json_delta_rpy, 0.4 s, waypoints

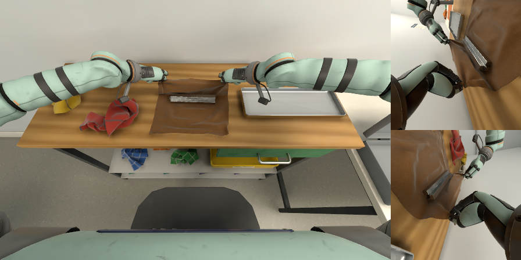R 553 -118 937, 60 3 -80, 12 99 13, 0, tips 13 36 103, 17 47 106, 3 44 104. L 562 132 938, 60 -2 -80, -15 98 -13, 0, tips 14 -36 102, 18 -48 105, 4 -44 103. Base. Head 0 55. Camera 127 0 1353, 47 0 -88, 0 -100 0

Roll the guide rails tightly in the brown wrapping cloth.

{"right": {"position": {"x": -28.4, "y": -0.1, "z": -6.8}, "rotation": {"roll": -1.6, "pitch": -6.2, "yaw": 2.3}, "thumb": {"thumb_x": 1.8, "thumb_y": 11.4, "thumb_z": -5.0}, "index": {"index_x": 0.2, "index_y": -10.4, "index_z": -4.5}, "middle": {"middle_x": 0.4, "middle_y": -2.4, "middle_z": -1.0}}, "left": {"position": {"x": -28.8, "y": -0.5, "z": -7.6}, "rotation": {"roll": 2.1, "pitch": -6.1, "yaw": -2.3}, "thumb": {"thumb_x": 1.0, "thumb_y": -9.8, "thumb_z": -4.1}, "index": {"index_x": -0.3, "index_y": 9.3, "index_z": -3.4}, "middle": {"middle_x": 0.0, "middle_y": 0.1, "middle_z": -0.1}}, "base": {"forward": 0.0, "left": 0.2, "turn_left": 0.0}, "head": {"pan": -0.2, "tilt": 0.0}}
